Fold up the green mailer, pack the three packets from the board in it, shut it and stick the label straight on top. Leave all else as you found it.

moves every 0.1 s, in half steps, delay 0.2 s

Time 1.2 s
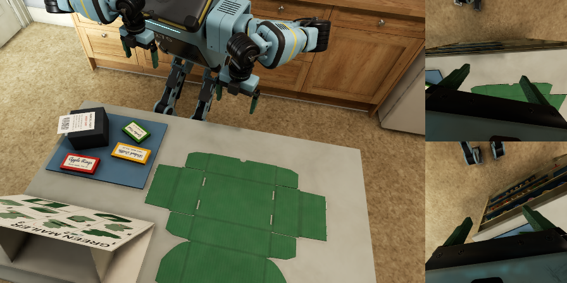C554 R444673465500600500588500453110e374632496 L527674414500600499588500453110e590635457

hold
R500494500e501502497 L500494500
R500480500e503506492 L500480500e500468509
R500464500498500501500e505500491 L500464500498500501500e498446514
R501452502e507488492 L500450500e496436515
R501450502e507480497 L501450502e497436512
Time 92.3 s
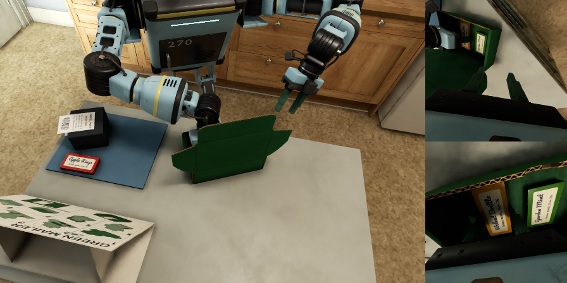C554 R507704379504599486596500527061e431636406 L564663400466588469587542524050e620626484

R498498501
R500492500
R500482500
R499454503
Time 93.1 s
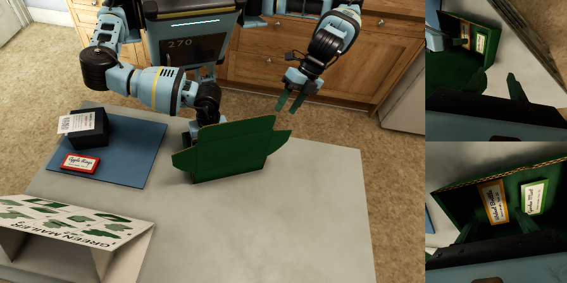C554 R507692380503599486596500527078e430632406 L564664400465588469587543524050e620626484

R411446490502500499500e413476509
R393470490502494499500e400488513
R386486498500486500500
R385490511500478500500
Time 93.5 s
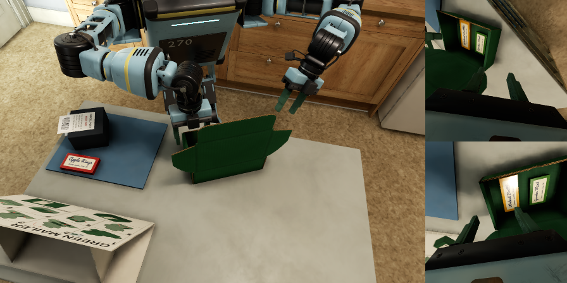C554 R491676379504599487596500527078e417623408 L564664400465588469587543524050e620626484

R385494525501470502500
R385494525500466500500e390512549
R386496517500464500500e396512555
R387498497501456502500e411516554
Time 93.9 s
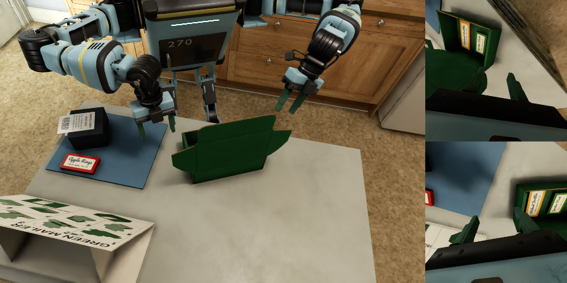C554 R466674382506599487589500545078e392624414 L564664400465588469587543524050e620626484

R387502477501450502500
R387504468502450499500
R387504468502448499500
R387502468500448500500
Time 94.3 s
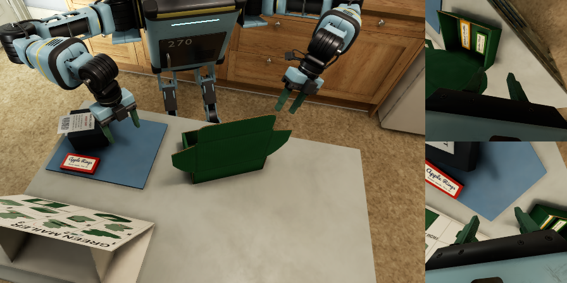C554 R443674381510599489572500569078e371628426 L564663400465588468587543524050e620626484

R388504470498448501500
R389502467498448501500e472506529
R394502469500450500500e483500519
R436502482500470500500
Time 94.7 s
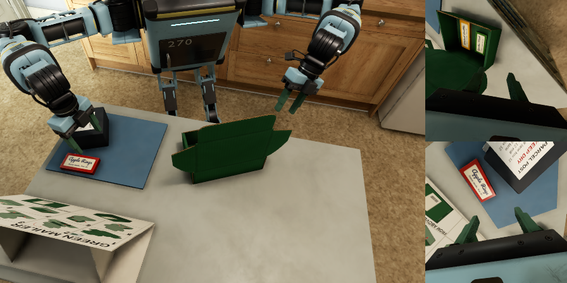C554 R415675373514599495535500593078e361633436 L564664400465588468587543524050e620626484

R479502494499490503500
hold
hold
hold
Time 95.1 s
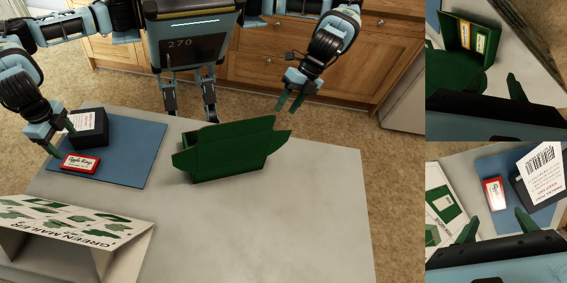C554 R403675370514599498517500598078e359633439 L564663400466588469587542524050e620626484

hold
R506532490
R512564483500502500500
R507570488
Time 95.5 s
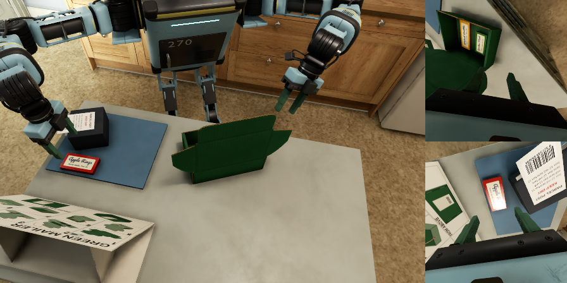C554 R403675369514599497518500598078e359633438 L564663400466588469587542524050e620626484

R502560495
R500556500
R499552503
R501538506
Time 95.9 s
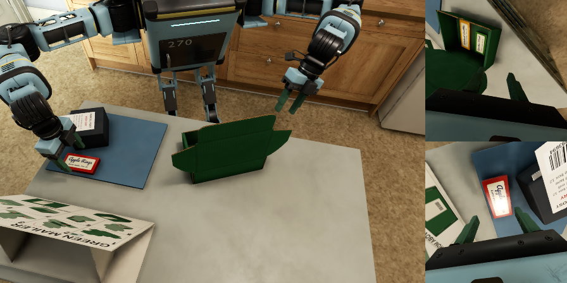C554 R405690367513599498518500598078e360637437 L564664400466588469587542524050e620626484

R503524510
R503520510
R501522506
R499524503
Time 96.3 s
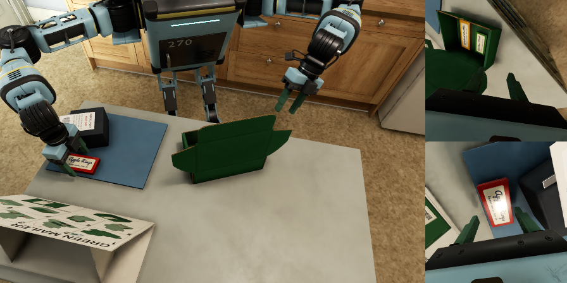C554 R405698369514599498518500598078e359639438 L564664400465588469587542524050e620626484

R498524501
R500516500
hold
hold
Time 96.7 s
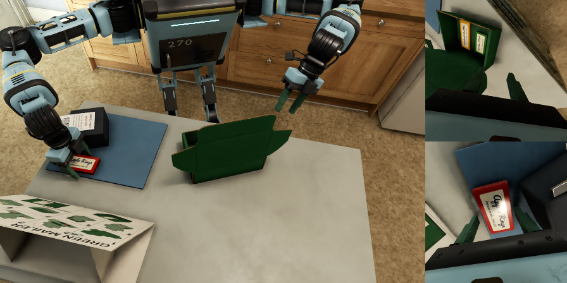C554 R405703369514599498518500598078e359641438 L564664400465588469587542524050e620626484

hold
R500500500500502500460
R500500500500502500460
R500500500500500500460
R500500500500500500460
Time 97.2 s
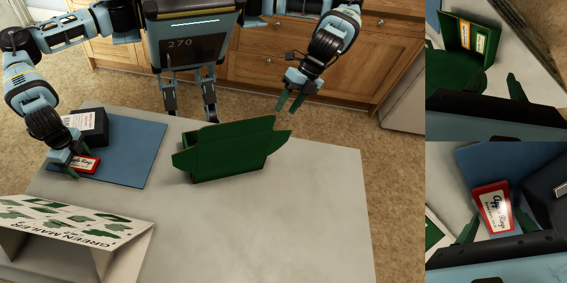C554 R405703369514599498518500598077e359641438 L564664400465588469587542524050e620626484

R500500500500500500490
R500500500500500500490
R500500500500500500490
hold
R500496500
R500488500
R498456496e500482500
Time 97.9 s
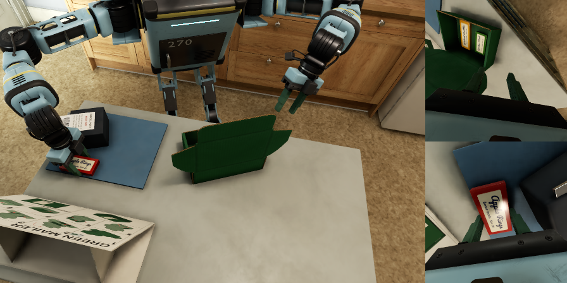C554 R405703369514599497519500598056e359641438 L564664400465588469587542524050e620626484

R498412487e505470496
R501384488
R509382500500504500500
R538408515500520500500
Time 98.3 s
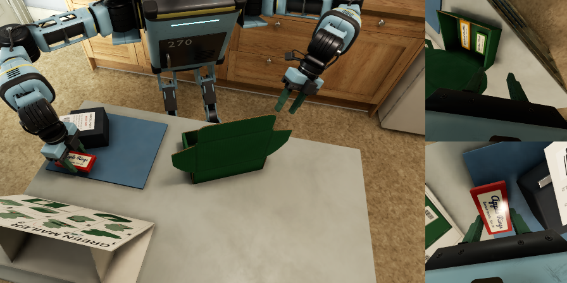C554 R405693368514599497519500598056e359637438 L564663400466588469587542524050e620626484

R580450532501542502500
R610484538501554502500e520484477
R620496537500554500500e532482465
R624500535502554499500e545480460 L498494492494512501500
